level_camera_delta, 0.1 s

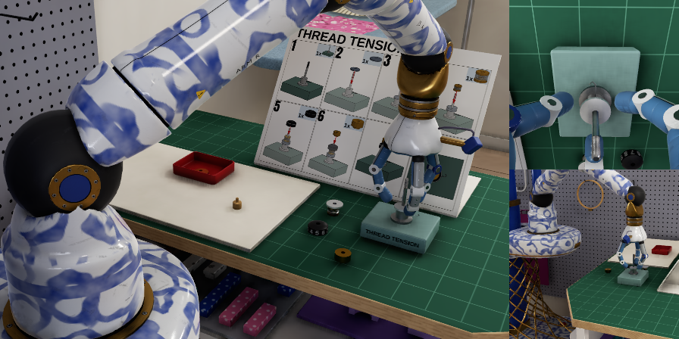R 260 481 932, 0 100 0, -86 0 -52, 43, tips 0 -29 146, 26 15 147, -25 15 146. Base. Camera 551, 1 42 91, 100 -2 0

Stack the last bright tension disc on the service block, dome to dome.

R497455502500500500501t500501500i499500500m500501500 B500500500
